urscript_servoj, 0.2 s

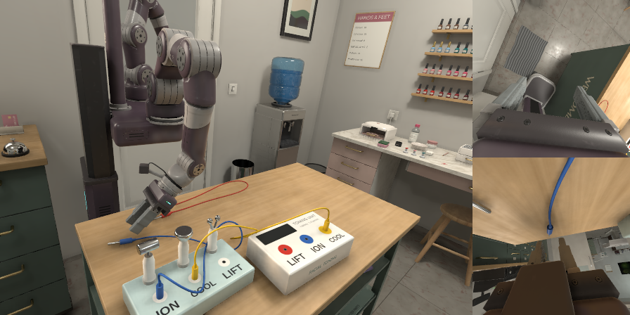R joints 91 40 46 107 76 -48 -163, -105 -427 55, -72 -1 -70, 2 -100 -1, 31. L joints 26 -9 17 142 35 21 148, 300 255 263, 28 -9 -96, 41 -89 21, 94. Torso joints 811. Base. Camera -213 -1046 499, 52 77 -36, 85 -53 9
servoj([1.5903, 0.7004, 0.7946, 1.8749, 1.3251, -0.8318, -2.8454]) # right
rq_move(172) # right
servoj([0.4605, -0.1516, 0.2952, 2.4743, 0.6089, 0.3725, 2.5798]) # left
rq_move(0) # left
set_torso([0.811])
set_base([0.000, 0.000, 0.0000])

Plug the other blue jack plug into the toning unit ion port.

servoj([1.6270, 0.7572, 0.7818, 1.8220, 1.3361, -0.8286, -2.8582]) # right
servoj([0.4594, -0.1530, 0.2942, 2.4759, 0.6079, 0.3721, 2.5817]) # left
